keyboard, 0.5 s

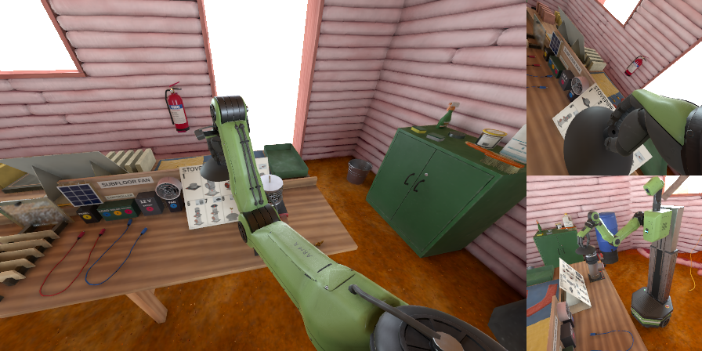R -150 310 521, 2 100 9, -58 -6 81, 19, tips 15 28 124, 23 62 126, 6 63 126, -10 43 56. Base. Head -26 36. Camera 732, 0 59 81, 100 0 0

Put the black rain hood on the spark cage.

> s1 x15 thumb 1 0 1 middle 0 -2 0 B -63 5 -10.3
